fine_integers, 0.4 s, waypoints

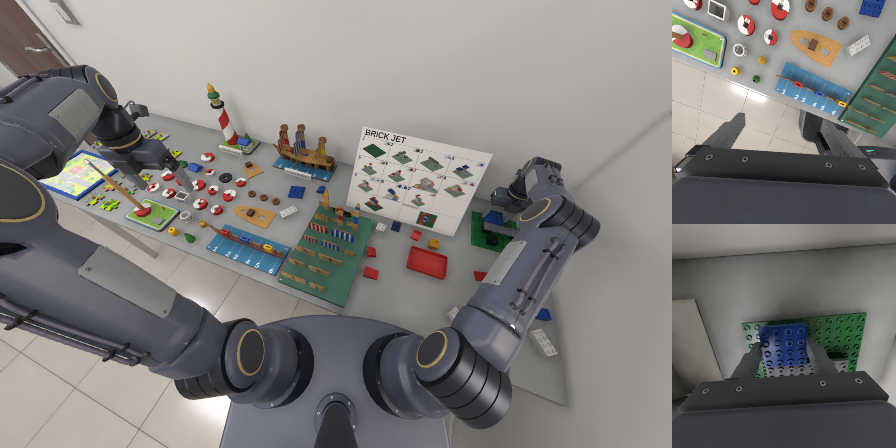R 574 -560 41, 1 0 -100, -28 -96 0, 63. L 415 454 308, 0 0 -100, 0 -100 0, 110. Base. Camera 44 4 716, 56 3 -83, 6 -100 0
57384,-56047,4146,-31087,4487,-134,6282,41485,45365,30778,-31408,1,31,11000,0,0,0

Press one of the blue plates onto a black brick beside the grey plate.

57160,-55841,2606,-31049,4484,-29,5287,41471,45409,30763,-31411,0,17,11000,-2,2,4
